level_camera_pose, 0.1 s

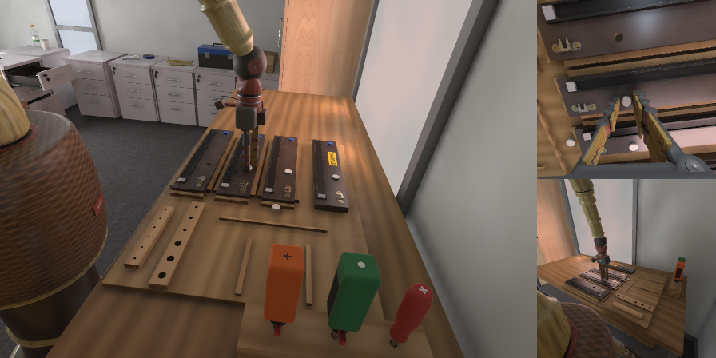R -33 432 730, 1 100 0, 19 0 98, 28. Base. Camera 487, 3 55 83, 100 -6 0
R492608433501600500519500598028 B500500500

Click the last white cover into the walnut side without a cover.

R492605433
